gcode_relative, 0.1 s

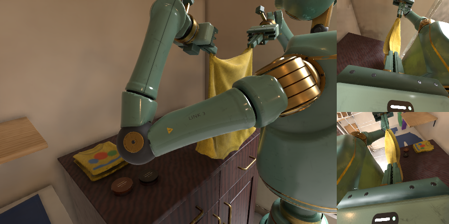R 279 -130 453, 3 90 -43, 100 -3 0, 3. L 281 145 453, 3 -91 -42, -100 -3 1, 3. Base. Camera -73 672 487, 69 -64 -35, -70 -72 -6

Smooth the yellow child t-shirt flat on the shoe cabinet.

T1 G91 G1 X0.0 Y0.0 Z-8.0 A0.0 B0.0 C0.0 S5.4
T2 G91 G1 X0.0 Y0.0 Z-8.0 A0.0 B0.0 C0.0 S5.2
